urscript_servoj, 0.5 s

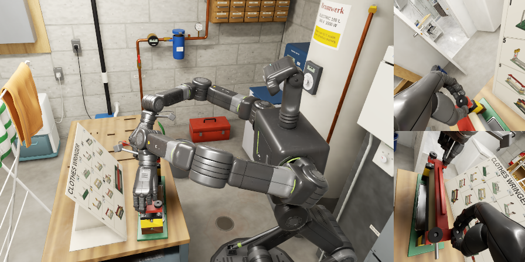R joints 100 46 -88 93 101 -60 -13, 541 -148 153, 0 -1 -100, 53 85 -1, 19, tips 15 29 124, 24 63 125, 6 63 125, -10 40 60, -21 40 55. L joints 120 10 -119 79 97 -103 142, 534 122 153, 0 0 -100, -14 -99 0, 19, tips 16 -29 124, 24 -63 126, 6 -63 125, -9 -40 60, -20 -39 55. Torso joints 241. Base. Camera 443 807 881, -10 -84 -54, -99 10 3
servoj([1.7449, 0.8084, -1.5284, 1.6158, 1.7668, -1.0450, -0.2250]) # right
rq_move(205) # right
set_thumb([0.015, 0.029, 0.124]) # right
set_index([0.024, 0.063, 0.125]) # right
set_middle([0.006, 0.063, 0.125]) # right
set_ring([-0.010, 0.040, 0.060]) # right
set_little([-0.021, 0.040, 0.055]) # right
servoj([2.0952, 0.1743, -2.0695, 1.3839, 1.6881, -1.7891, 2.4706]) # left
rq_move(204) # left
set_thumb([0.016, -0.029, 0.124]) # left
set_index([0.024, -0.063, 0.126]) # left
set_middle([0.006, -0.063, 0.125]) # left
set_ring([-0.009, -0.040, 0.060]) # left
set_little([-0.020, -0.039, 0.055]) # left
set_torso([0.241])
set_base([0.000, 0.000, 0.0000])

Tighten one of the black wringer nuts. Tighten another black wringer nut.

servoj([1.9126, 0.7458, -1.7308, 1.8595, 1.1839, -1.2080, 1.1140]) # right
rq_move(243) # right
set_thumb([0.017, 0.045, 0.119]) # right
set_index([0.022, 0.054, 0.123]) # right
set_middle([0.005, 0.056, 0.122]) # right
set_ring([-0.010, 0.042, 0.056]) # right
set_little([-0.021, 0.041, 0.052]) # right
servoj([2.1808, 0.4231, -2.0739, 1.7823, 1.3532, -1.3742, 1.8689]) # left
rq_move(244) # left
set_thumb([0.015, -0.045, 0.119]) # left
set_index([0.022, -0.055, 0.123]) # left
set_middle([0.006, -0.056, 0.122]) # left
set_ring([-0.010, -0.041, 0.058]) # left
set_little([-0.021, -0.040, 0.052]) # left
set_base([0.000, 0.000, -0.0001])
